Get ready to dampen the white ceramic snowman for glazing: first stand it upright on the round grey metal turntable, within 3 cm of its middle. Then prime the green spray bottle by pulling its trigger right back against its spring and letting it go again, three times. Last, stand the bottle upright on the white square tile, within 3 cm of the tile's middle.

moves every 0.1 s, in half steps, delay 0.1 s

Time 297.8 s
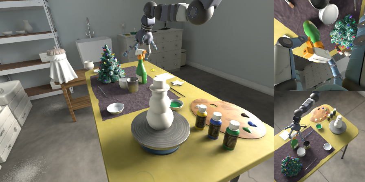C527 R503550478475591533451459577085t500447646i614500629m500549647r386500629e559499404

Rt500510499i497500502m500478496r503500502
Rt500522495i494500505m500459487r506500505
Rt500532491i494500505m500451480r506500505
Rt500532490i494500505m500457482r506500505
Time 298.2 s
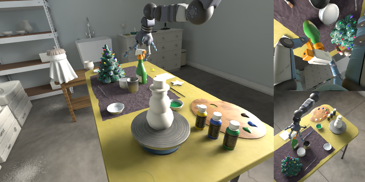C527 R503551478475591533451459577080t500450647i612500631m500545646r388500631e559499404

R498500501503500501500t500536487i494500505m500461483r506500505
R498500504505500504500i493500505r507500505
R498502504508500505500i493500504r507500504
R497502507508500505500t500533488i493500504m500458481r507500504
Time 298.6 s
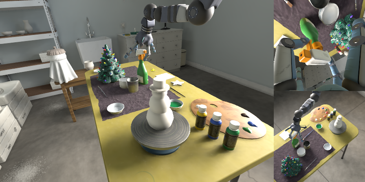C527 R503551478474590534452457576070t500454646i605500637m500540645r395500637e559499403

R495502503508500505500t500532489i493500504r507500504
R499502505508500505500i493500504m500457480r507500504
Ri493500504r507500504
R499502503504500502500
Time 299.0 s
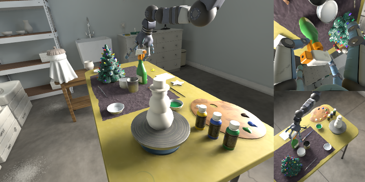C527 R503552479472588539453452574070t500455645i596500642m500541646r404500642e561500401

hold
hold
R500502500500500500500t500524493m500465486r501500500
R500500500t500508498m500487497r500500499
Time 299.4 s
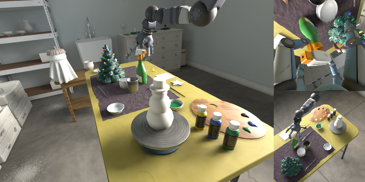C527 R503552479471587539453451574070t500455645i591500645m500541646r409500645e561501401

R501500497497500499500t500499500i501500500m500500501r499500500
R502500496495500496500
R504498495492500495500t500501500m500498499
R502498496492500495500t500502500m500496499
